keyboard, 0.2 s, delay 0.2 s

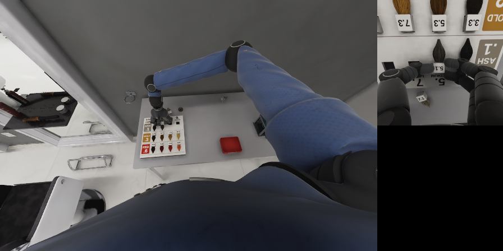R -199 818 507, -3 100 -2, -100 -3 -1, 19, tips 0 -24 159, 15 17 161, -15 18 160. Base. Head -9 59. Camera 1660, 0 86 51, 100 0 0

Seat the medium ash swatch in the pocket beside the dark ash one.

> r1 z9 thumb 0 -3 0 index 0 4 0 middle 0 4 0
